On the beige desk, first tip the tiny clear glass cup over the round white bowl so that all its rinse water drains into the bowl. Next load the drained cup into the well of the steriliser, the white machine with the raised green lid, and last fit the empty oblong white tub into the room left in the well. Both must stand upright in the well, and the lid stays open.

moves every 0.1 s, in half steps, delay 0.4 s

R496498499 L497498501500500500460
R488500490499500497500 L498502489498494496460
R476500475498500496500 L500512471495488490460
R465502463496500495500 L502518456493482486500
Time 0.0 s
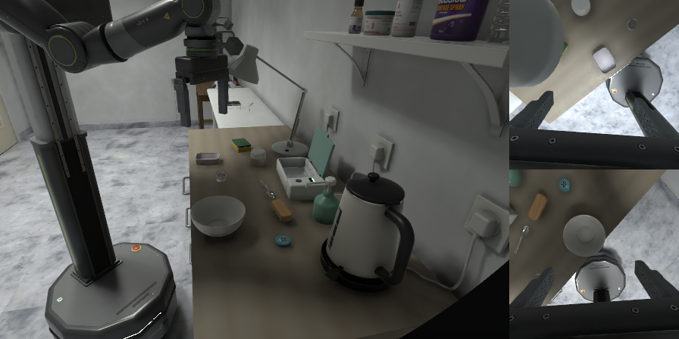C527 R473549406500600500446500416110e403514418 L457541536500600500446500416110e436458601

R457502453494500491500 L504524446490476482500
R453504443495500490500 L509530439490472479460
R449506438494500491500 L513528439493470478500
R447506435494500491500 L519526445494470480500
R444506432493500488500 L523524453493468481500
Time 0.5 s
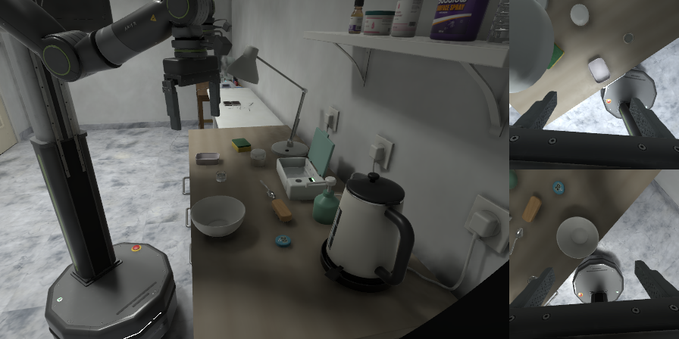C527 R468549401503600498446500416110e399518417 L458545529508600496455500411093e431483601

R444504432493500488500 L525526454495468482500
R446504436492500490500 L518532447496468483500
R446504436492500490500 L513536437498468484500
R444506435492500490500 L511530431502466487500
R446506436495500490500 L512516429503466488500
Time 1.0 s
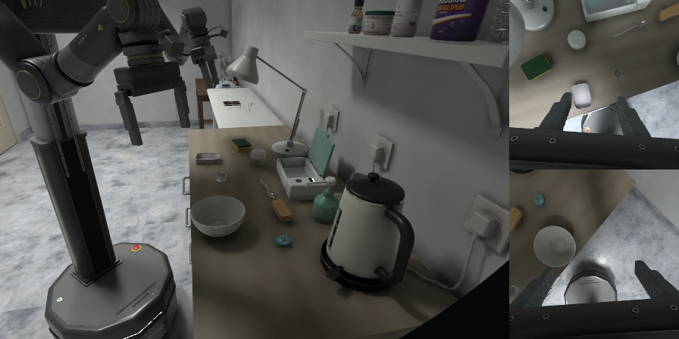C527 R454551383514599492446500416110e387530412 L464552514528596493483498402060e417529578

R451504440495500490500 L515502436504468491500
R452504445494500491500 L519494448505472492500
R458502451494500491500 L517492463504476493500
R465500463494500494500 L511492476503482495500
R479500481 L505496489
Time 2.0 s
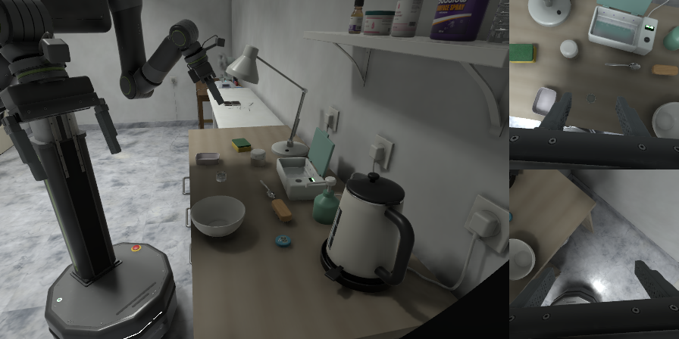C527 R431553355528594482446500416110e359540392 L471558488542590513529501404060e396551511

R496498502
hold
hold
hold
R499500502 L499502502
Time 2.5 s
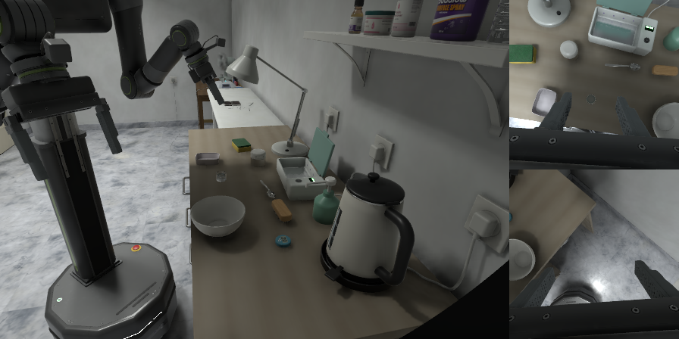C527 R431553355528594482446500416110e359540391 L471558488542590513529500404060e396551511

R499508502e501510498 L499508502e504510498
R496518502e501520498 L499518502e504520498
R496528502e501530498 L497528501e504530498
R499534502e501536498 L499536502e504536498
R499544502e500540500 L499544502e502540501
R499548502e499542502 L499548502e499540502
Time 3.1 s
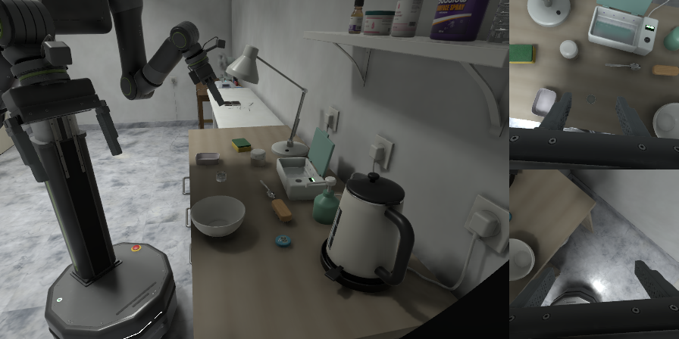C527 R431555356528594482446500416110e359541392 L471560489542590513529500404060e396552511

R499546502e499542502 L496546502e499540502
R499540502e501540498 L496540502e503540499
R499536502e501540498 L499538502e506540499
R499538502e501540498 L500540500e506540499
R499536502e501538498 L499538502e506540499
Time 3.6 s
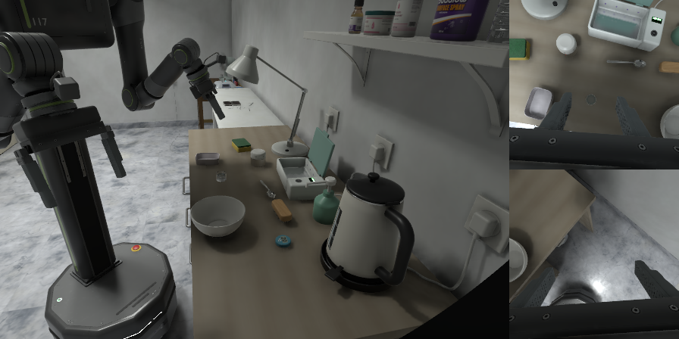C527 R431566356528594482446500416110e358551392 L471572488542590513529500404060e395562512

R499538502e501538498 L499538502e504540498
R499536502e501538498 L499536502e506540499
R499538502e501540498 L499540502e503540499
R499536502e501540498 L499538502e506540499
R499538502e501540498 L499540502e503540499
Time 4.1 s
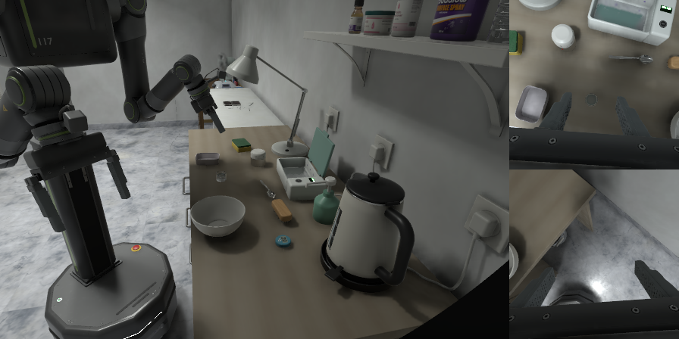C527 R431579356528594482446500416110e358564392 L471584488542590513529500404060e395575512

R499538502e501540498 L499538502e504540498
R497538501e501540498 L499538502e504540498
R497538501e500540500 L499538502e503540499
R499536502e501538498 L499536502e504540498
R498538503e502540501 L497538501e503540499
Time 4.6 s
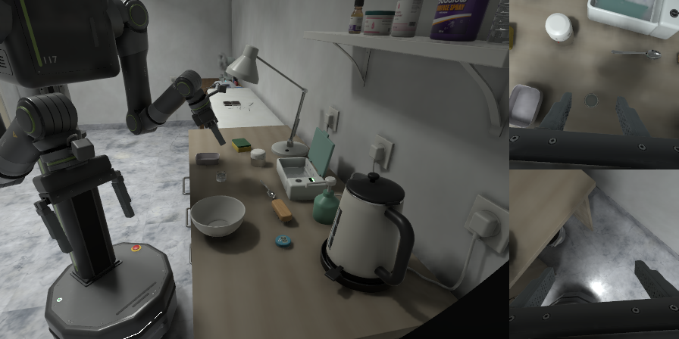C527 R431589356528594482446500416110e358573392 L471594488542590513529500404060e395584512

R499538502e501540498 L499538502e504540498
R499538502e501540498 L499538502e503540499
R499536502e501538498 L499538502e503540499
R499538502e501538498 L499540502e503540499
R499536502e501538498 L499538502e503540499
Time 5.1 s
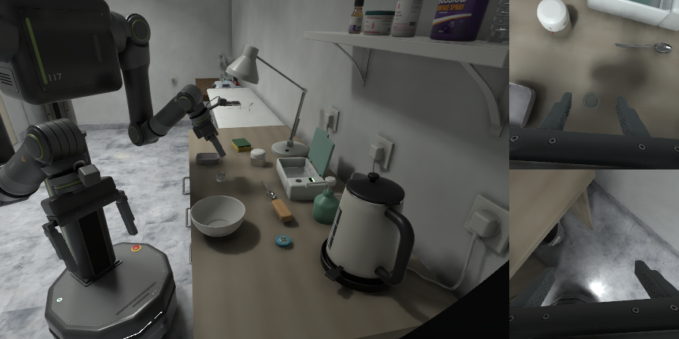C527 R431601356528594482446500416110e358587392 L471606488542590513529500404060e395597512

R499532502e502538497 L499532502e507540497
R499522502e504532493 L499522502e510536495
R499512502e503520495 L499512502e509522497
hold
hold
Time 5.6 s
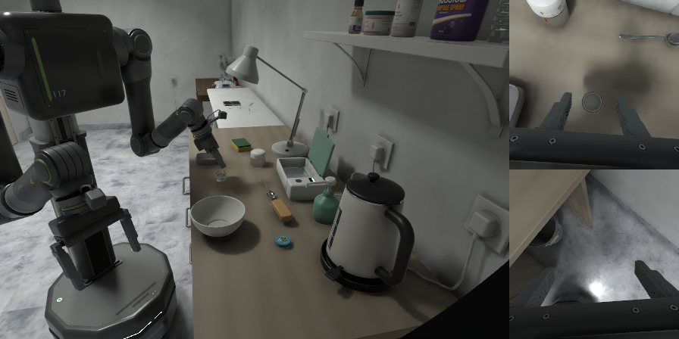C527 R431610356528594482446500416110e358595392 L471616489542590513529500404060e395606512

hold
hold
L499520502
L501536503
L499542502
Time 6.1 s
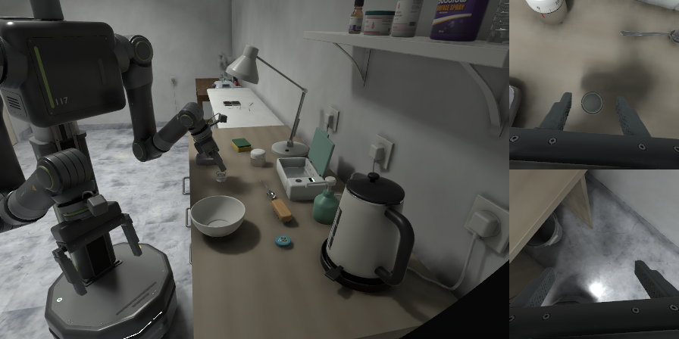C527 R431613356528594482446500416110e359600391 L471618489542590513529500404060e397611511

L499540502498498499500
L499534502
L499524502
L499512502
L497504501
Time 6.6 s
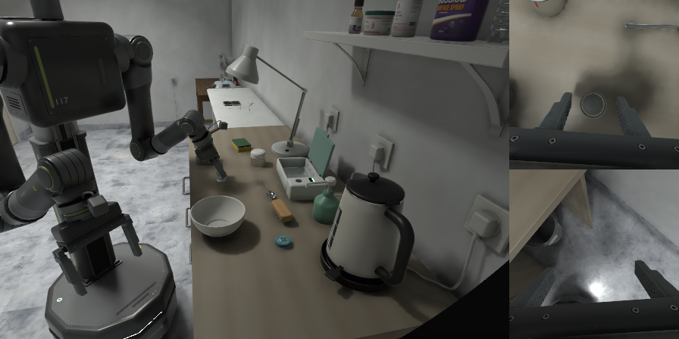C527 R431613356528594482446500416110e359600391 L471626489542590513529500404060e394611513

hold
L499498502500500500473
hold
hold
L499500502
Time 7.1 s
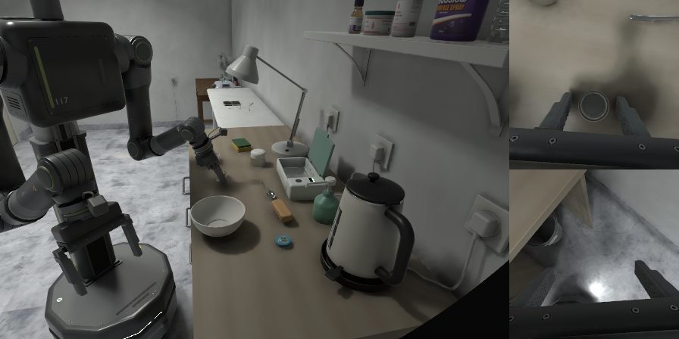C527 R431613356528594482446500416110e359600391 L471630489542590513530500405060e391611515

hold
L499500502500500500493
hold
hold
hold
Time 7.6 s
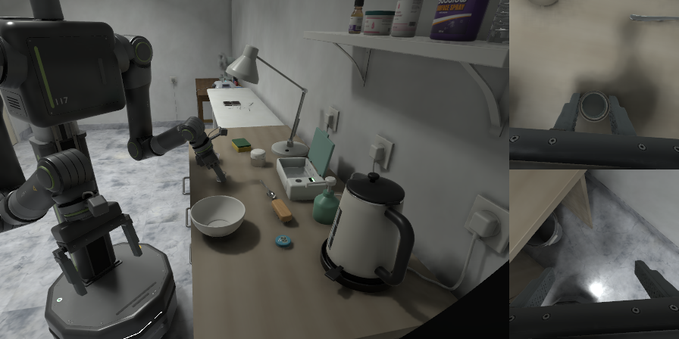C527 R431613356528594482446500416110e359600391 L472630489542590513530500405037e391611515

hold
hold
hold
L498500503
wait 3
L512474482500496500500
L526452457500490500500
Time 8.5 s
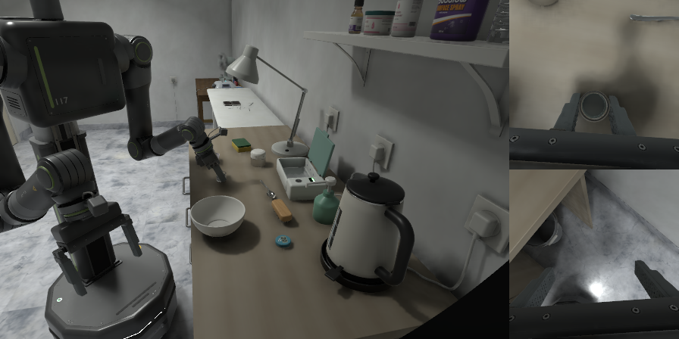C527 R431613356528594482446500416110e359600391 L471630489542590513530500405037e391611515

L539456432500484500500
L549472417500480500500
L554482413500478500500
L552484412498478499500
L551478414498478499500
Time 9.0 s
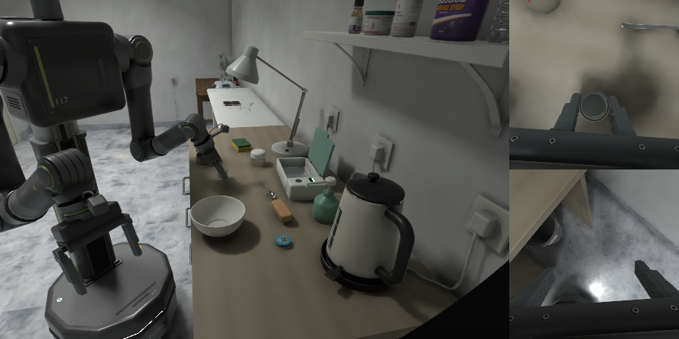C527 R431613356528594481446500416110e359600392 L474625485541590515533500406037e396611509

L551470414498478499500
L543460416498476499500
L529454414498474499500
L511460409498472499500
L496472404498468499500
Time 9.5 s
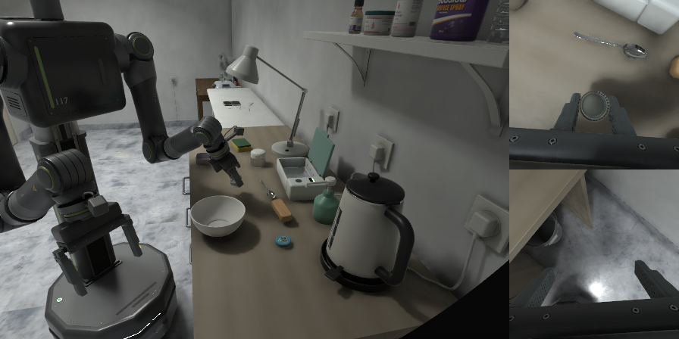C527 R431613356528594482446500416110e359600392 L488619461537590523552501415037e416601489

L476484408498464499500
L460492415500464500500
L450498427499466502500
L447502442497468501500
L453506458498474499500
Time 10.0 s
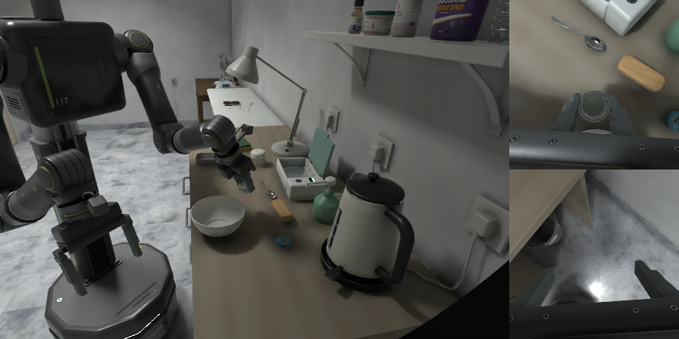C527 R431613356528594482446500416110e359600392 L495610435530590533573500432037e432583470

L465504470498482499500
L479502484497490501500
hold
L499498504
hold
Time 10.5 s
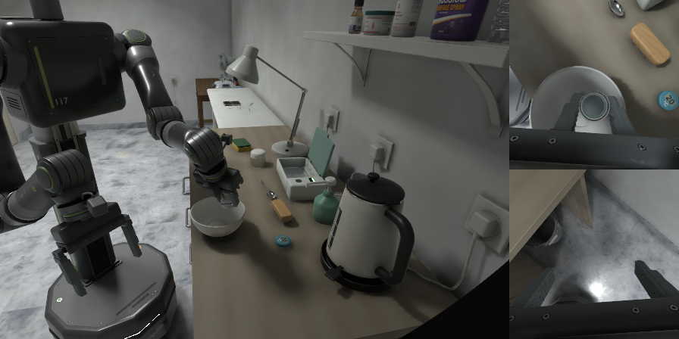C527 R431613356528594482446500416110e359600392 L483610416519589541590500457037e433566457

hold
L498510503491500503500
L499524502480500509500
L498530503475500510500
L497530501474500511500
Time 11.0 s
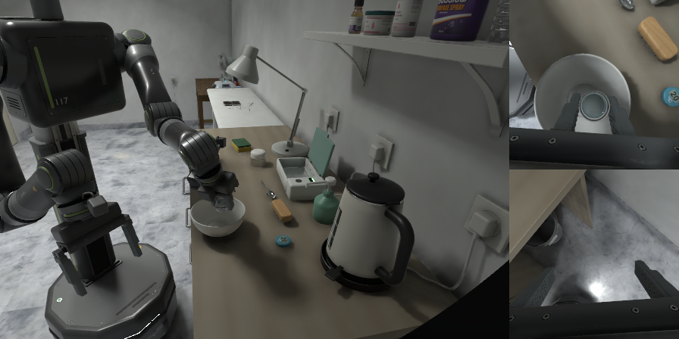C527 R431613356528594482446500416110e359600392 L480610414517590540592500461037e433563455

L497530501474500511500
L497526501472500510500
L496524499471500512500
L498520499471500512500
L498516499472500510500
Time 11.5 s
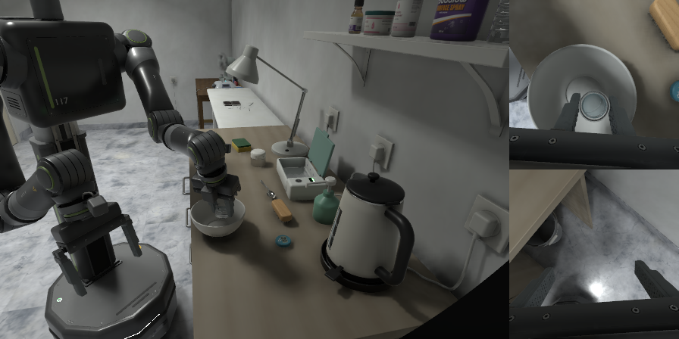C527 R431613356528594482446500416110e359600392 L480616413510596524592500461037e433571460

L497510501472500510500
L497504501472500510500
L499498502471500512500
R499498502 L499498502472500513500
L499498502474500511500
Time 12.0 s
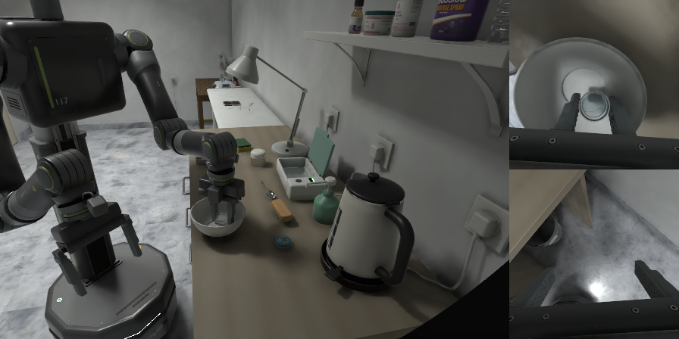C527 R431613356528594482446500416110e359600392 L480623412499600498592500462037e434581469

L497498501472500510500
L499498502471500512500
L499498502471500512500
L498498503474500511500
L498496503472500510500
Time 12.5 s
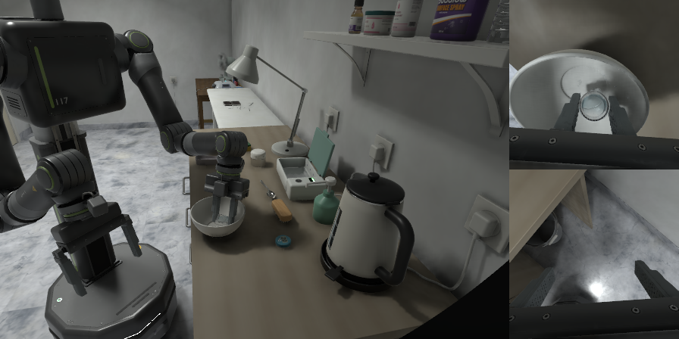C527 R431613356528594482446500416110e358600391 L479624412488595472592500462037e436587479

L499494502471500512500
L501490503471500512500
L499488504472500510500
L499486504474500511500
L498484503474500511500
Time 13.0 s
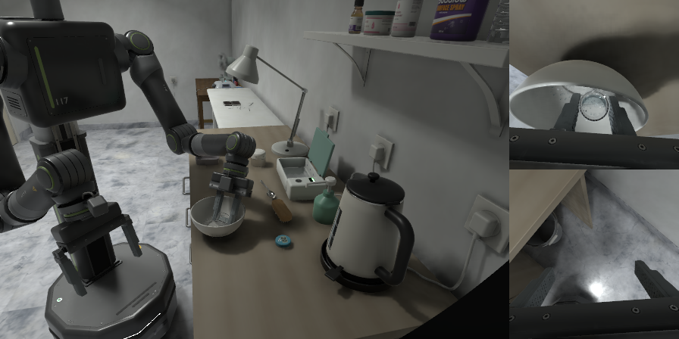C527 R431613356528594482446500416110e358600391 L479623412478583448592500462037e437592489

L499482504471500512500
L499480504471500512500
L499482504472500510500
L498484503472500510500
L499482504472500510500
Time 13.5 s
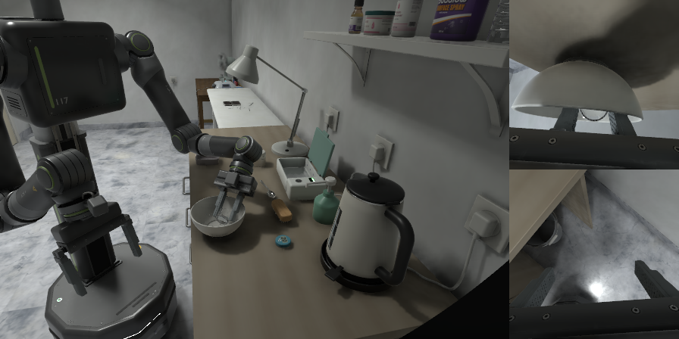C527 R431613356528594482446500416110e358600391 L480620412470564429592500462037e439594497

L499480504474500511500
L499482504474500511500
L499484504475500510500
L499486504480500509500
L498488503484500506500
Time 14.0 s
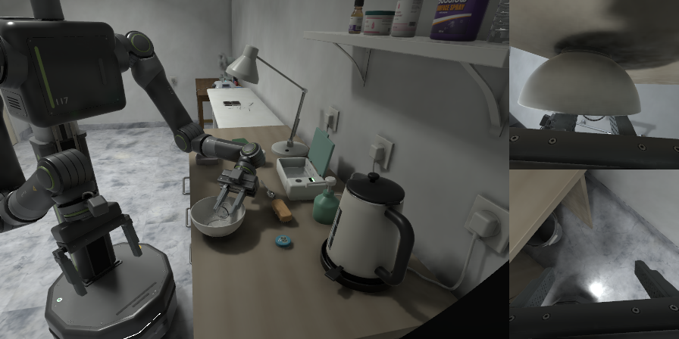C527 R431613356528594482446500416110e359600391 L480616413464539415592500461037e440596503

hold
hold
hold
hold
hold
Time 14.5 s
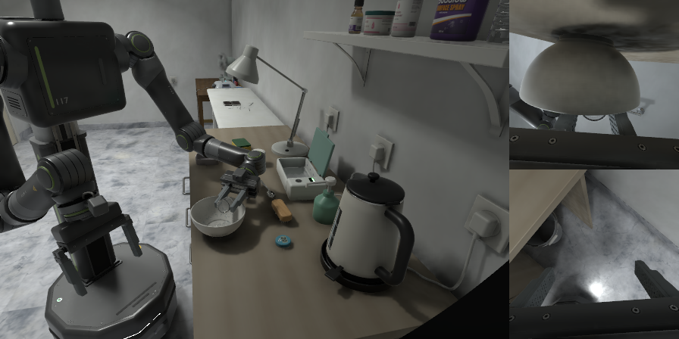C527 R431613356528594482446500416110e359600391 L480612414462517409592500461037e441596505

L497496501
hold
hold
hold
L511484519508500491500
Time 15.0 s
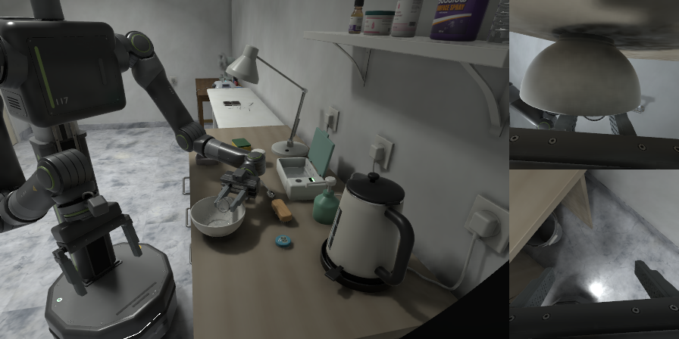C527 R431613356528594482446500416110e359600391 L480612414462516409592500461037e441596505

L525472538518498483500
L534474551523498479500
L536484554524500478500
L540490557528500475500
L540494557528500475500
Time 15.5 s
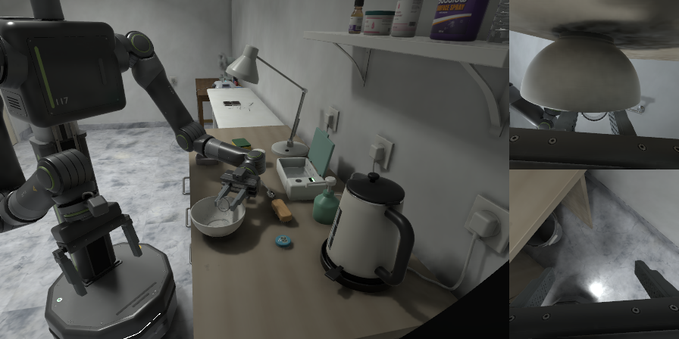C527 R431613356528594482446500416110e359600391 L481611415462519409592499461037e441596507

L540496557526502474500
L540500559526502474500
L540502559528502475500
L542504561528504475500
L545508560528506475500
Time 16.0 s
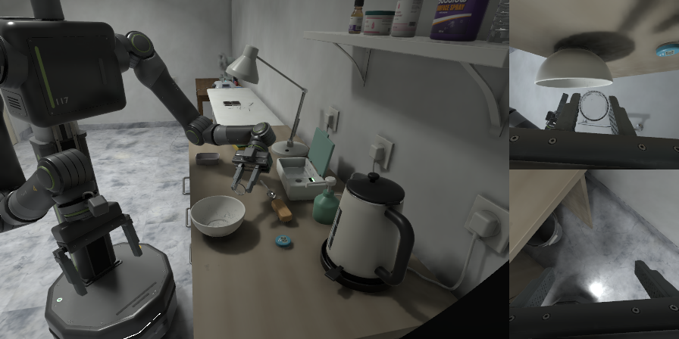C527 R431613356528594482446500416110e359600391 L492607429471548417591488461037e448592516

L543510562527506477500
L541510562527506477500
L541508562528506475500
L541506562528506475500
L540502564529508478500
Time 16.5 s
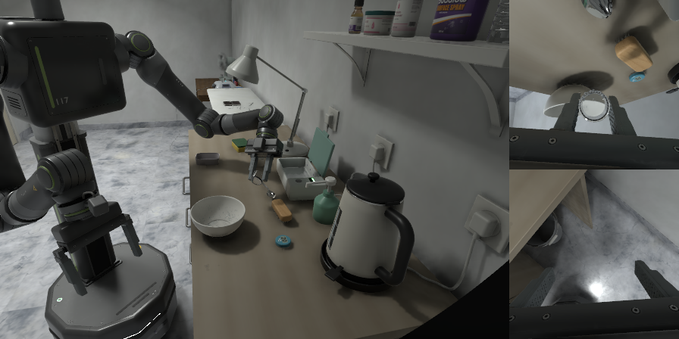C527 R431613356528594481446500416110e358600391 L504608446483573434585477453037e455587522

L537500564529510478500
L534500565529510478500
L535498563529508478500
L535498563530510479500
L536498562530510479500
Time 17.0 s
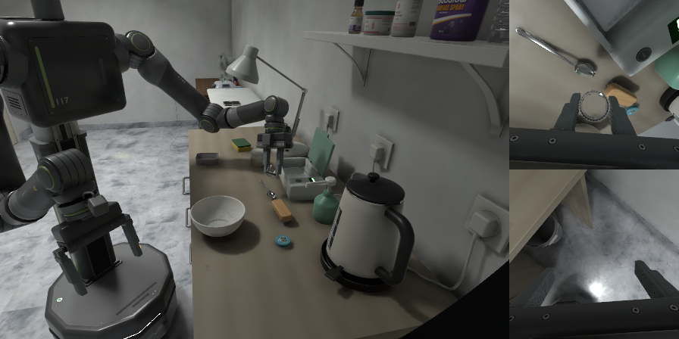C527 R431613356528594481446500416110e358600391 L518611465499591458575473440037e459582526

L538500558529510481500
L540502557529512481500
L541502558529512481500
L541502558531512482500
L541502555531512482500
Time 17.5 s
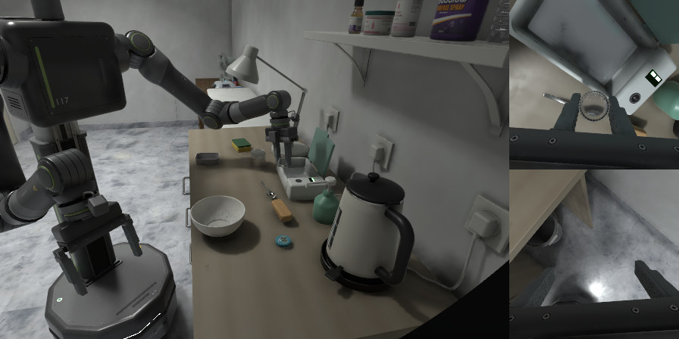C527 R431613356528594481446500416110e359600391 L527611480514597481565477427037e461581528

L538502551530512484500
L533504545526510486500
L528506535521508490500
L519508526516506494500
L508504513508504495500
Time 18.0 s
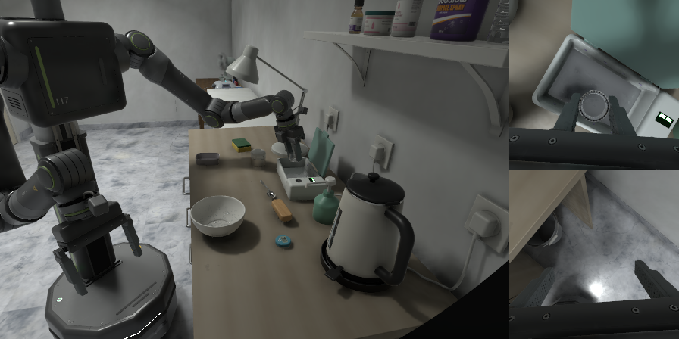C527 R431613356528594481446500416110e359600391 L539612496530595506552489416037e462580528

hold
L497498501
hold
hold
L499510502
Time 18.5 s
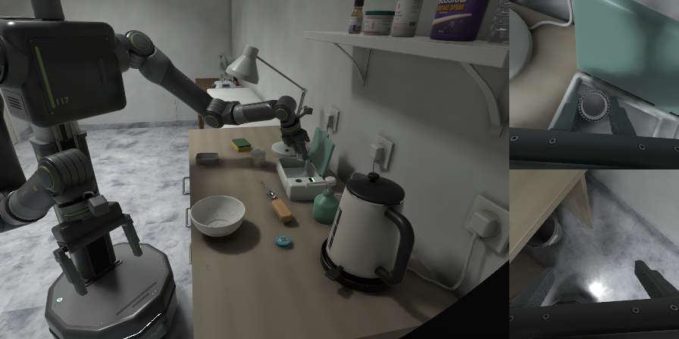C527 R431613356528594481446500416110e359600391 L547614505539590520546500411037e462580528

L499524502
L499534502
L499536502
L497534501
L497528501501500498500
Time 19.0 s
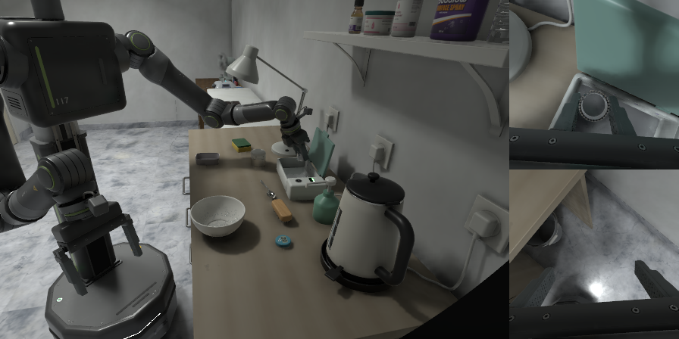C527 R431613356528594481446500416110e358600391 L547615505539590520546500411037e461580528

L497520501
L496514499
hold
L497500501
hold
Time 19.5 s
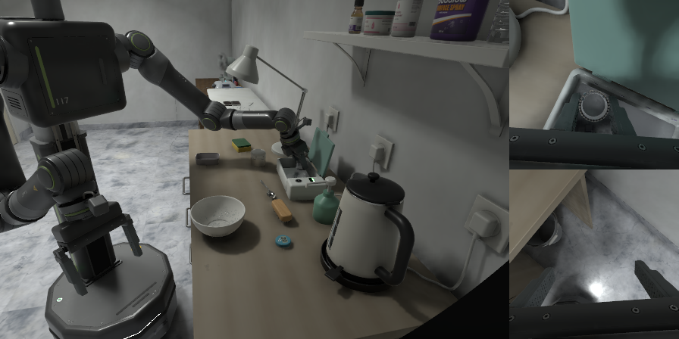C527 R431613356528594481446500416110e359600391 L547625505539590520546500411037e460582527

hold
L497498501500500500510
L497498501500500500506
hold
hold
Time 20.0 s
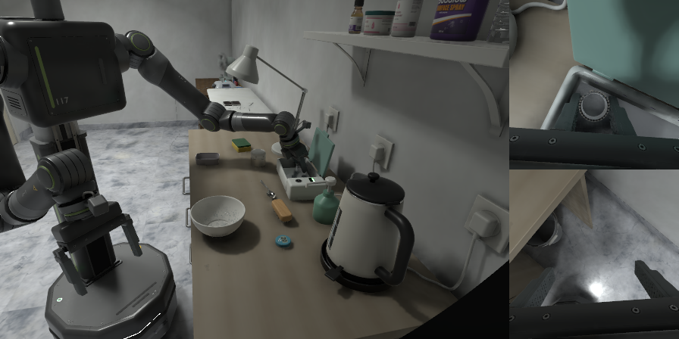C527 R431613356528594481446500416110e359600391 L547627505539590520546500411037e459583526

hold
hold
L498490499
L498466499
L494440501500498500500
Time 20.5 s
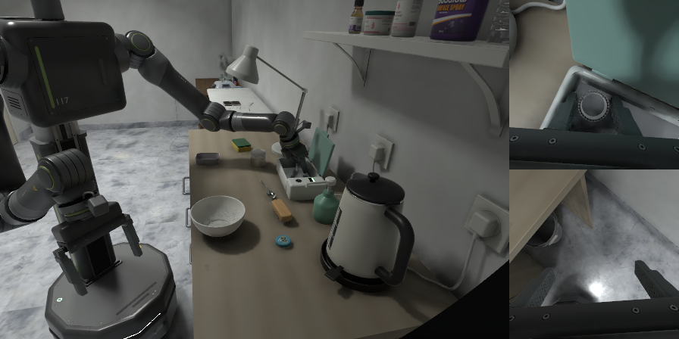C527 R431613356528594481446500416110e359600391 L547627505539590520546500411045e459583526

L481424504497494501500
L463428509494488501540
L437456516491478503540
L417480522485472505540
L408494524482470505540
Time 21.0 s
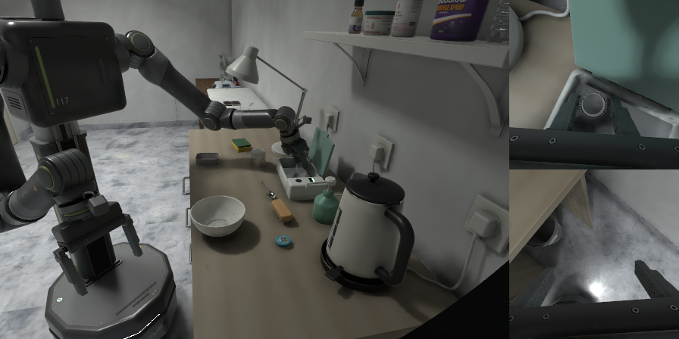C527 R431613356528594481446500416110e359600391 L547621505539590520546500411043e460581527

L405500524482468505540
L400504521482470505540
L398506522482470505540
L398508522483470508528
L399512520485470509500
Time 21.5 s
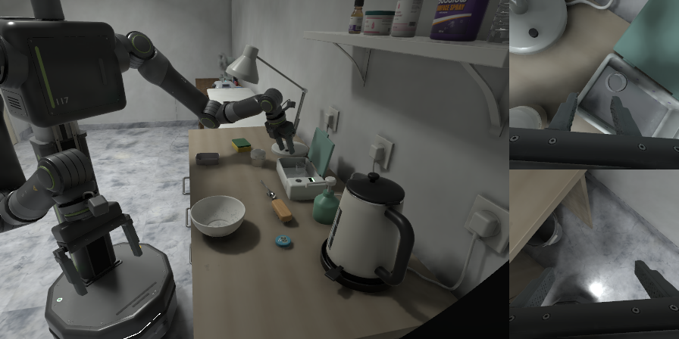C527 R431613356528594482446500416110e358600391 L530610510533593518563492423053e455584540

L405516517485470509500
L411516516485468509500
L417516518486468510500
L418516516486468510500
L418514516486468510500
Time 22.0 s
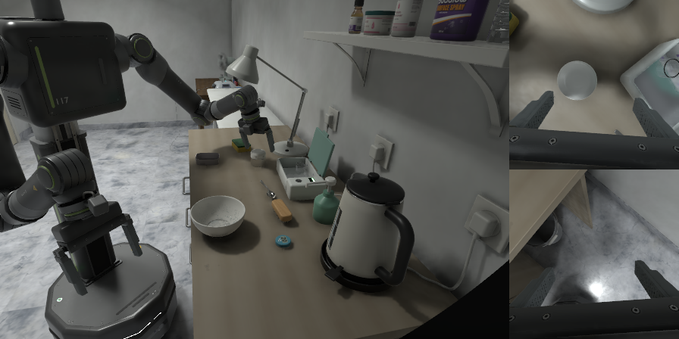C527 R431613356528594481446500416110e359600391 L503612516524596511582486445110e443588558

L414512518488468511500
L410508521492468512500
L408504521494470513500
L413502520495472511500
L423502519498474511500
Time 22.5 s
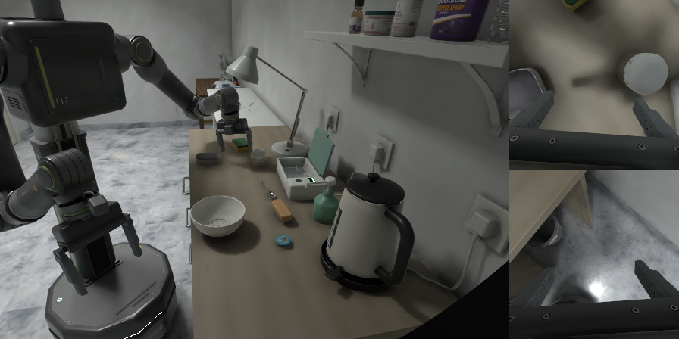C527 R431613356528594481446500416110e359600391 L481617521514599503596488473110e431586574

L437504516499480509500
L455504511498486506500
L475502505
hold
hold
